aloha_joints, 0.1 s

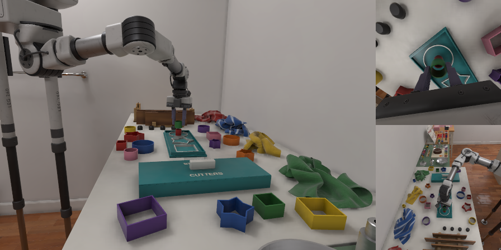R joints 7 103 -104 100 -79 74 0, 627 340 71, 0 0 -100, 100 0 0, 36. Torso joints 636. Base. Camera 885 -621 272, -21 95 -21, 97 23 4
[0.117, 1.796, -1.823, 1.748, -1.381, 1.292, 0.002, 0.33, 0.636, 0.000, 0.000, 0.000]

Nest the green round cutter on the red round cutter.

[0.116, 1.792, -1.827, 1.747, -1.385, 1.288, 0.003, 0.30, 0.636, 0.000, 0.000, 0.000]
